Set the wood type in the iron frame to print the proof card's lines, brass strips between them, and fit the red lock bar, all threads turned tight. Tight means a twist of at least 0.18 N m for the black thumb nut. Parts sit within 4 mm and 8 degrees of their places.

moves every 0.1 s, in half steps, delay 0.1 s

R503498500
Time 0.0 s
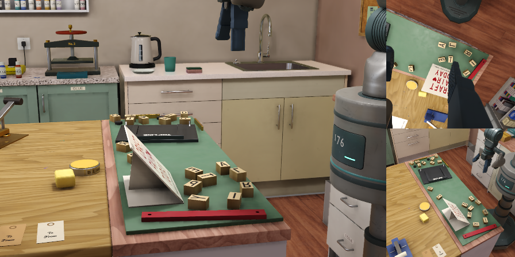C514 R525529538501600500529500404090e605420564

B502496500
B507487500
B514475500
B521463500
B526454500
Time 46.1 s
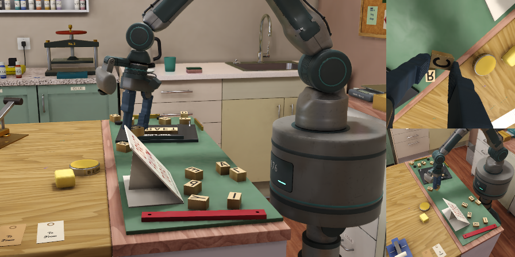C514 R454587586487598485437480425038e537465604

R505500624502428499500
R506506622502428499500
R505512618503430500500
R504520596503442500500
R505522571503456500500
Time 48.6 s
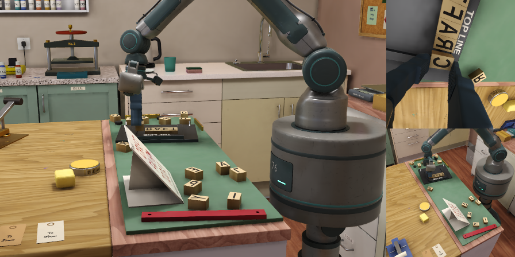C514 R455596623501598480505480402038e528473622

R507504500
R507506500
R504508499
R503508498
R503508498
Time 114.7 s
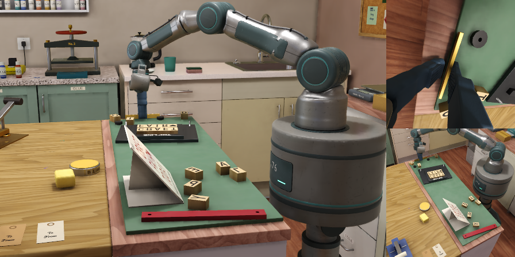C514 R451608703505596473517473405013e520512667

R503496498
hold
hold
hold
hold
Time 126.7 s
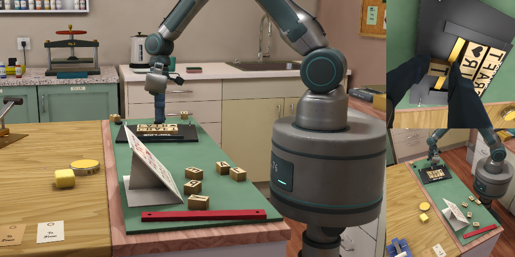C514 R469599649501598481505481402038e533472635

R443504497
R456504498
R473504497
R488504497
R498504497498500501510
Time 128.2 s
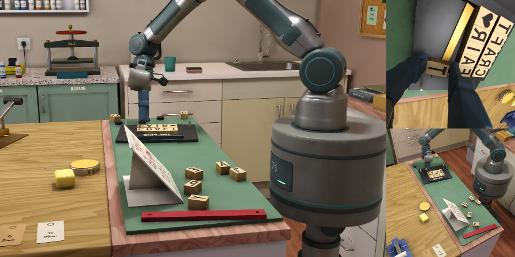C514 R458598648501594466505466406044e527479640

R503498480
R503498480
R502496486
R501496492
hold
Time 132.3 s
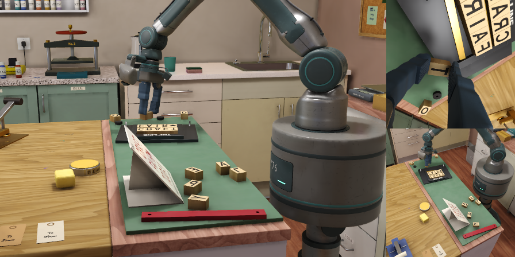C514 R456595664484598486425479437038e534473640

R495526556500580500500
R497526542501560502500
R501520524501534502500
R502510509501516502500
R501506502
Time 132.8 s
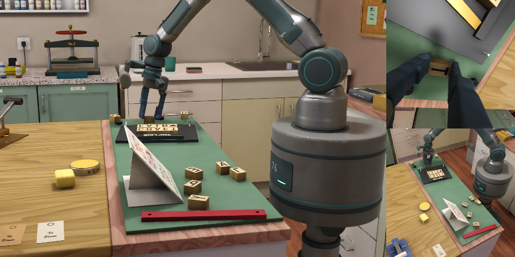C514 R455601674479598495405479478038e533476643

R502506499
R503506498
R503506498
hold
R503500498500500500510
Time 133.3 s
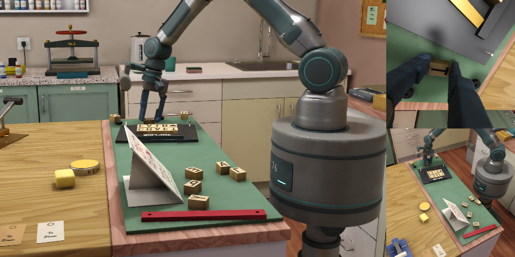C514 R455603674479598495405479478038e532477644

hold
hold
hold
R502498499500500500500
hold
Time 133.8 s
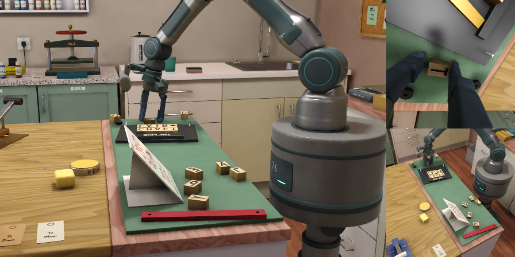C514 R455604674479598495405479478048e532477644

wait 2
R500496497
R499494498
R499488498
R502482499
R503468498500504500500
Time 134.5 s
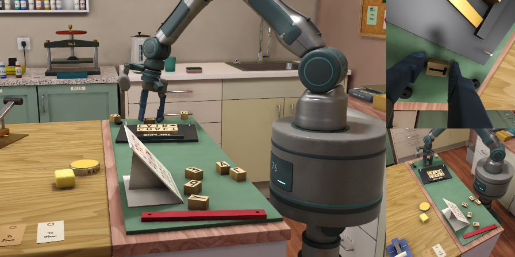C514 R454602674480598495405479478048e532476643

R506458495500510497534
R510462487501526494500
R516478481501544492538
R521490472499566488500
R527496465496580485500
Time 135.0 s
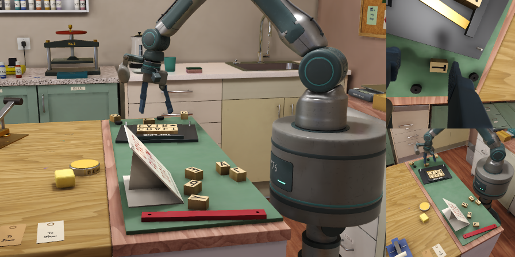C514 R456595671484599500401484502088e535472638

R530496463494588482500
R530496463491590482500
R530498463489592486500
R531498465486592488500
R531500465484590489500
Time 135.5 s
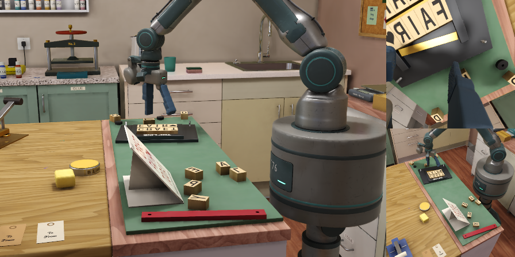C514 R463595661500600500434500575088e534471634

R528504467484584492500
R523510471486568495500
R519510478489552498500
R510508487493530498500
R507504492497512500500
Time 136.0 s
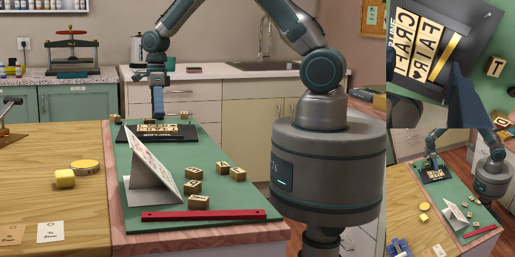C514 R469598654501599487492513599088e535470635

hold
R503498498500500500500
hold
hold
R503500500
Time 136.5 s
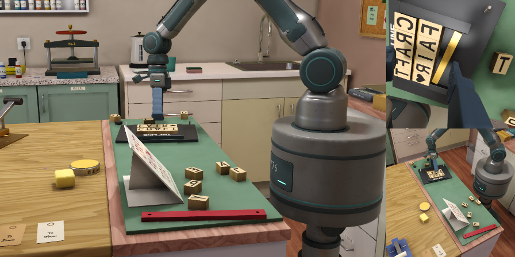C514 R469598654501599486495514599088e535471635

R503502500
R502510499
R502518499
R502522499
R502520499
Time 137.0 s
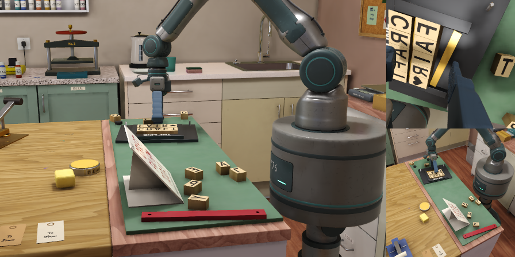C514 R469602654501599486495514599088e533473636

R503514498
R503506498
R502500496
R501498492
R502498486
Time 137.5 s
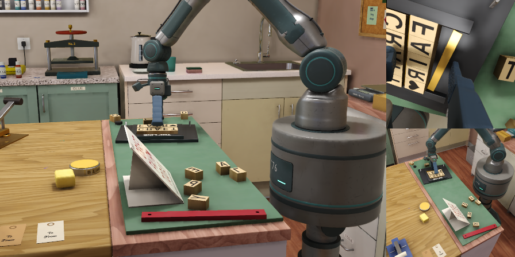C514 R469605653501599486494514599088e532474636

R503498480
R506498478
R504498479
R502498483
R502498489
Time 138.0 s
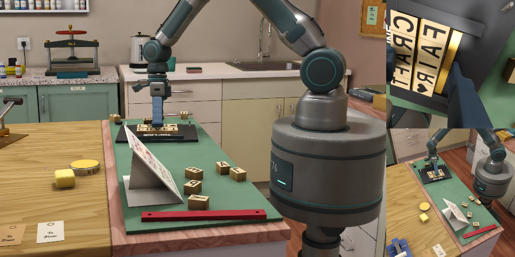C514 R470605649501599487495513599088e532473634

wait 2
R502498493
hold
R502496493
R502494493
R502492493
R502492493
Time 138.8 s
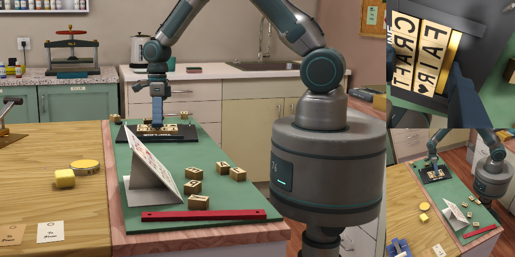C514 R470605649501599487495513599088e532472633

R502492493
R502490493
R502490493
R502490493
hold
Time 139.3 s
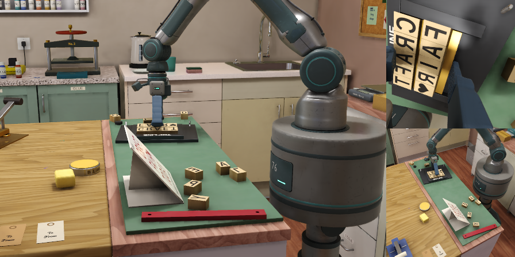C514 R470603649501599487495513599088e533472633

R503492490
R503492490
R503492490
R503492490
R503492488
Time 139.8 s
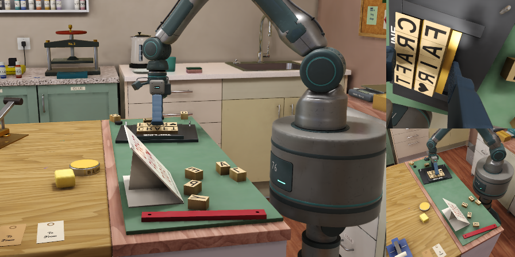C514 R470603649501599487495513599088e533471633

R503492488
R502494486
R504494485
R502494483
R504494482
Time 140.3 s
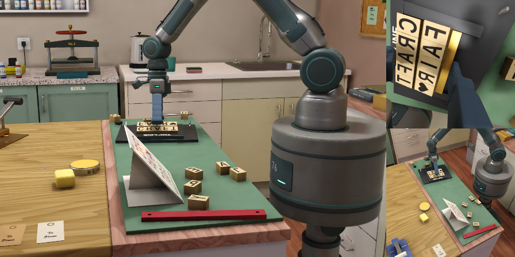C514 R469602649501599488495512599088e534471632

R503496480
R504496479
R503496478
R504498475
R504498475
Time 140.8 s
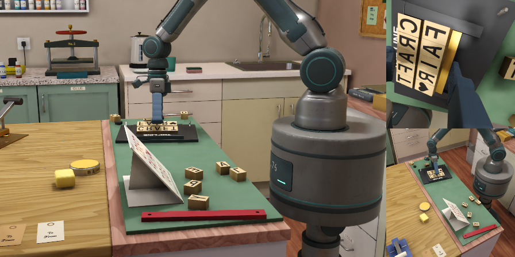C514 R469601649501599489495511599088e534470632

R504494475
R504486475
R504472475
R504464475
R505470476
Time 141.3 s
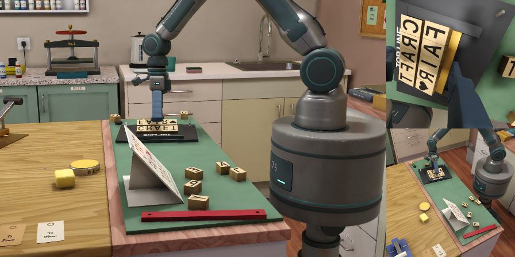C514 R469597648501599489494511599088e537468630

R504482479
hold
hold
hold
R505506486
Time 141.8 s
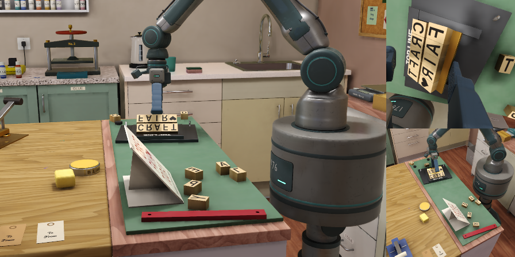C514 R469593647501599488494512599088e538467630

R505508486
R506512488
R508514491
R508516491
R508516491
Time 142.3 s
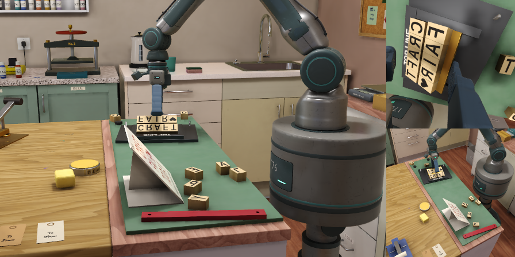C514 R470595648500599488494512599088e537468631

R507512490
R507508490
hold
hold
hold
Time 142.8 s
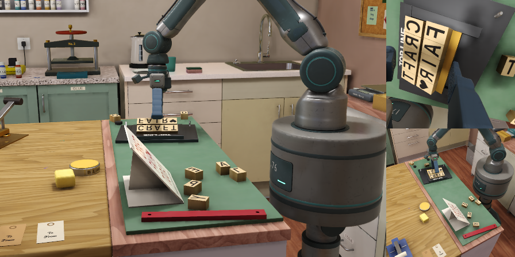C514 R470597648500599488495512599088e536469631

hold
R509502488
R509506488
R509508488
R508510491
R507510490
R507510490
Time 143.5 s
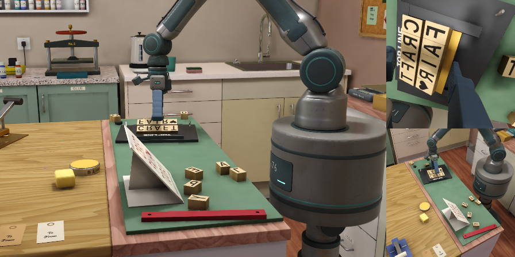C514 R470600649500599488495512599088e535469632

R506508491
R504508489
R504508489
R504508489
R504508489
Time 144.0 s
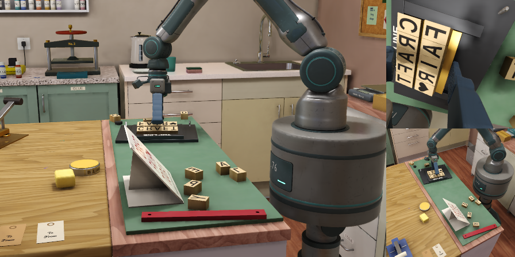C514 R470602649500599488494512599088e534471633

R504508489
R504506489
R503494498500500500500
hold
hold
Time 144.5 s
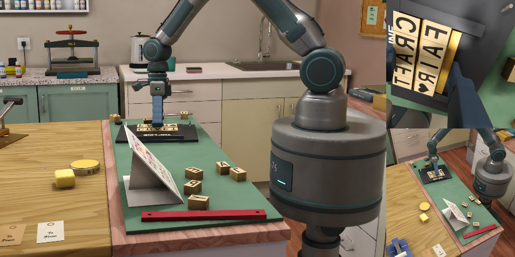C514 R470603649500599489494511599088e533471633

hold
hold
R502498496
hold
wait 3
R502496496
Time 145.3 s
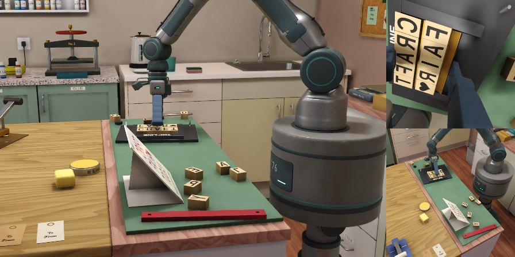C514 R470603649501599488494512599088e533471633

R502494496
hold
R504494495
R504494495
R504494495
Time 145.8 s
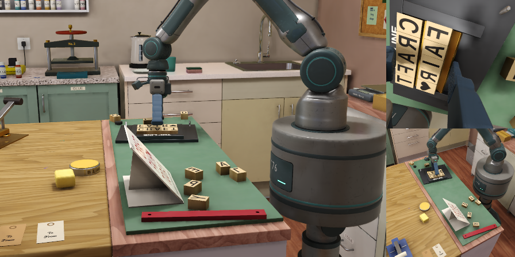C514 R470602649500599488494512599088e533471633

hold
R504496495
hold
R504496495
hold
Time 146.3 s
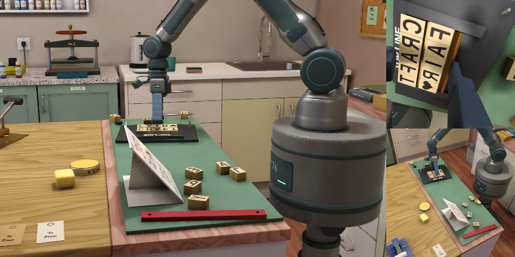C514 R470601648501599488494512599088e534471632

R504498495
R504498495
R502498493
R504498495
R504498495
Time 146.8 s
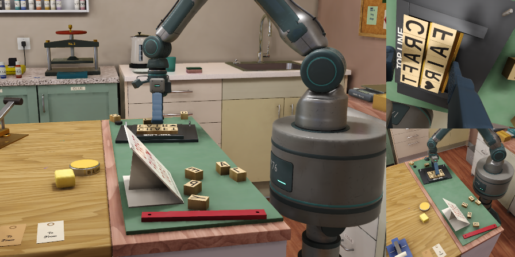C514 R470601647501599488495512599088e534470632

R502498496
R502498496
R502498496
R502498496
hold
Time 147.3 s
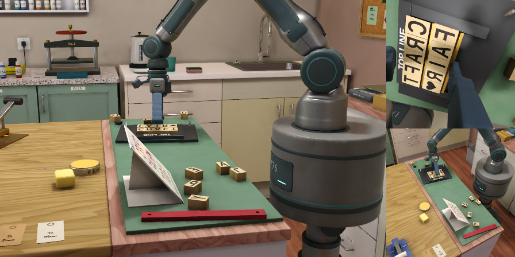C514 R470601646501599488495512599088e534470631

hold
hold
R502492499
R502484499
R503470500501496502500
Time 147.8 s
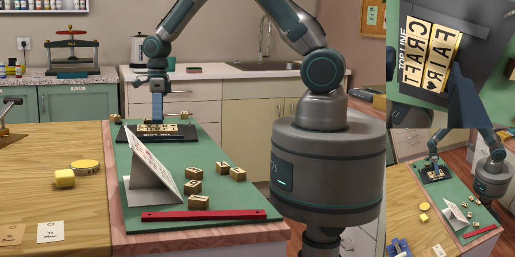C514 R470600646501599487495513599088e535470631

R501462504503490500460
R495468514506474501500
R487482522508456501500
R479492536511434504500
R477496542513420508500
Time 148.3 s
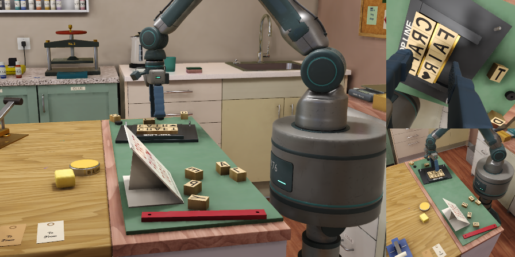C514 R467594651502600494463507592048e535469631

R476496548514412509500
R474496549514410512500
R473496550512410513500
R474498549509410516500
R473502547505410516500
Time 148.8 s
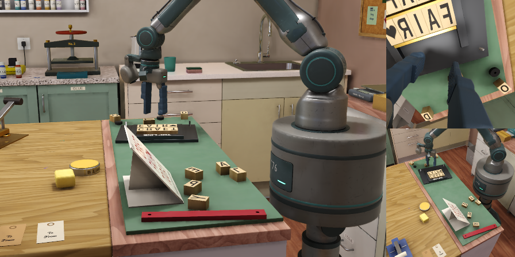C514 R459594664492600502407492535048e534471635

R476506545505416516500
R480512537502432513500
R486514525500450510500
R492510513500470507500
R498504504501486504500
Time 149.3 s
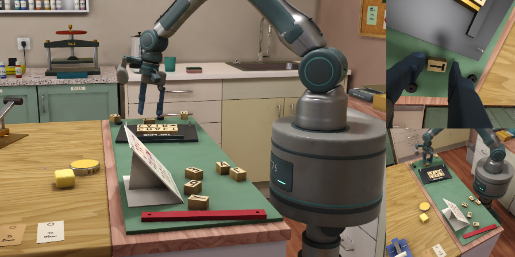C514 R454597673482598496404481480048e533475642

hold
R503498500
R503496500500500500500
hold
hold
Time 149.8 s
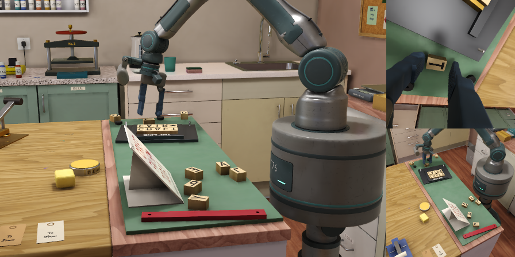C514 R454598673482598495404481478048e533475642

R503498498
R504502499
R503510500
R503516500
R503518500
R503518498
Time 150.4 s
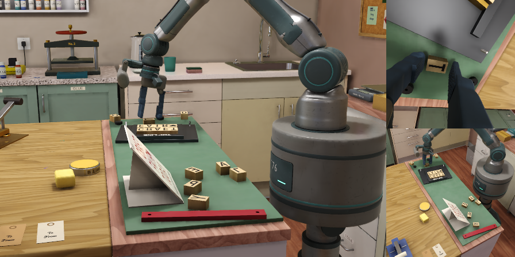C514 R454601674482598495404481478048e531477643

R503512498
R503506498
hold
hold
R502496499501498502487
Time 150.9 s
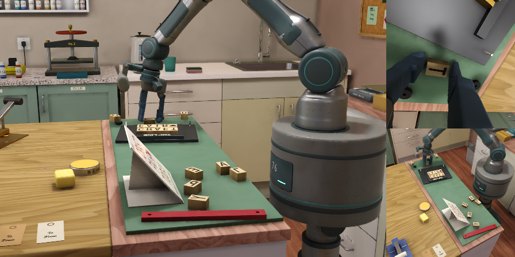C514 R454604674481598495404481478048e531478643

hold
R502496499500500500500
R502498499500502500493
hold
hold
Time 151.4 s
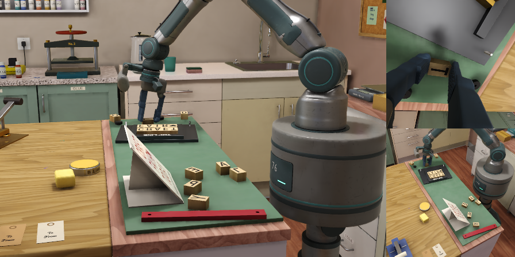C514 R454604674481598496404481478038e531478643

R504488499
R503474498500498500500
R504452495500494500500
R506436491500488500500
R508440477500466500500
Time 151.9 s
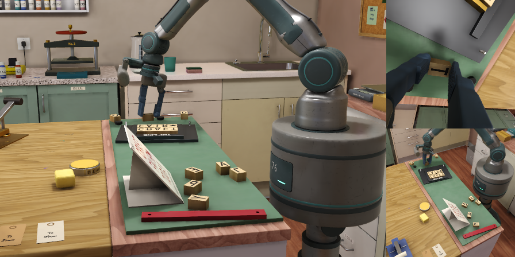C514 R454595673481598495405480474038e534474641

R510458463502440499500
R512480446502416499500
R514492435500400500500
R516500431499392498500
R517502432499394498500
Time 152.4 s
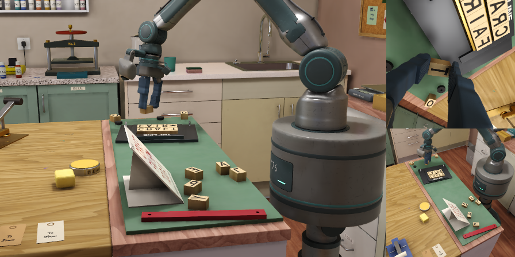C514 R457590659490598484451481415038e535471637

R514508442499408498500
R513510453500428500500
R509510471500456500500
R506506485498480501500
R504502495498492501500
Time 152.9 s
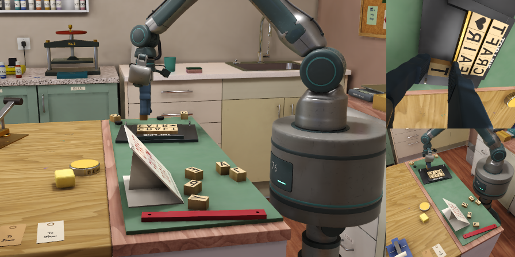C514 R459593649501598481504481402038e531473634

R503498500500498500500
hold
hold
R503502498
R502508499
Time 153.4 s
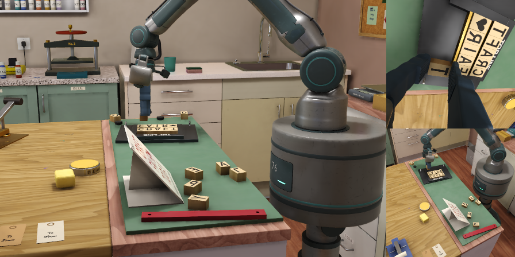C514 R459593649501598481505481402038e531473634

R502518499
R502524499
R499526498
R496522498
R494512499
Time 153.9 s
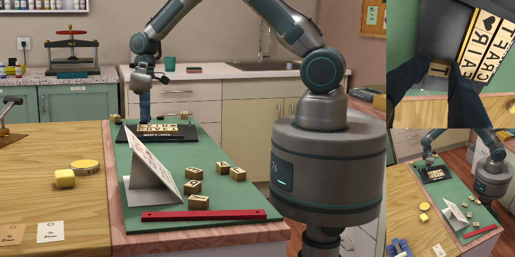C514 R458600649501598481505481402038e528477635

R494502499
hold
R500498500500500500510
R500498500501500502506
hold
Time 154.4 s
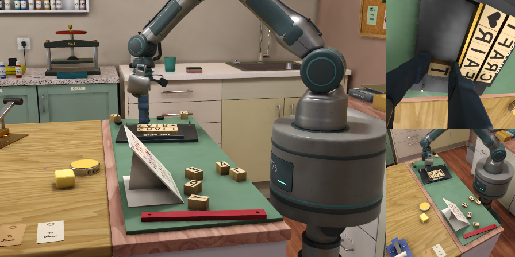C514 R457601649501598481505481402048e527478635

R503496498
hold
hold
R502496499497500500500
R503492498487500500500
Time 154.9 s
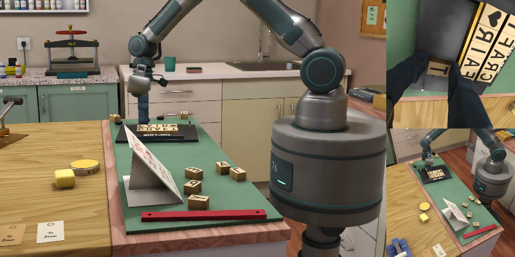C514 R457600649501598481505481402044e527477635

R504488499477500499500
R505486496477500499500
R504488492484500499500
R503492480493500500500
R504496475
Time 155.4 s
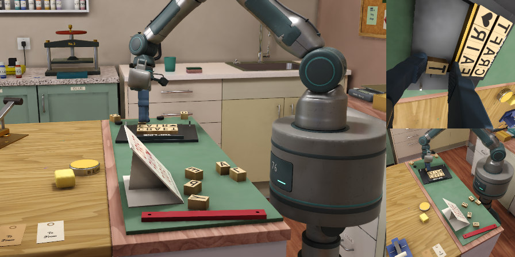C514 R458598647502594466505466406044e527479639

R503498478
R502498486
R502498493
hold
hold
R503496500
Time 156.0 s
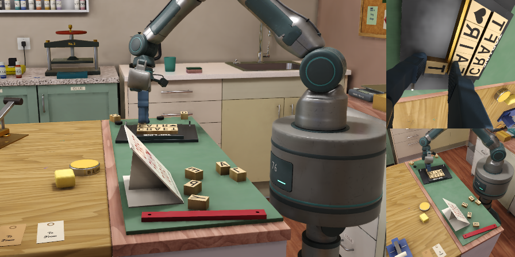C514 R458598644501594466505466406045e527478638

R502496503
R502490503
R501482502
R498470507500498500500
R492466519502492499504
